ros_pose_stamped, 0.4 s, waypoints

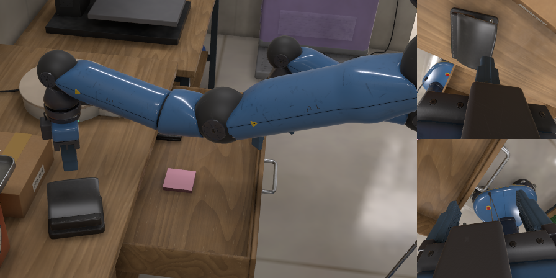R 503 89 189, 0 0 -100, 0 -100 0, 94. L 618 560 249, 0 0 -100, 90 -44 0, 0. Camera -299 953 1072, 61 -50 -61, -61 -79 4
right_pose: {position: {x: 0.5034, y: 0.0895, z: 0.1892}, orientation: {x: 1.000, y: 0.000, z: 0.000, w: 0.000}}
right_gripper: {position: 0.0940}
left_pose: {position: {x: 0.6184, y: 0.5599, z: 0.2493}, orientation: {x: -0.848, y: -0.531, z: 0.001, w: 0.001}}
left_gripper: {position: 0.0000}

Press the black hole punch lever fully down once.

right_pose: {position: {x: 0.5025, y: 0.0894, z: 0.1690}, orientation: {x: 1.000, y: 0.000, z: 0.000, w: 0.000}}
left_pose: {position: {x: 0.6188, y: 0.5601, z: 0.2291}, orientation: {x: -0.848, y: -0.531, z: 0.001, w: 0.001}}
left_gripper: {position: 0.0005}
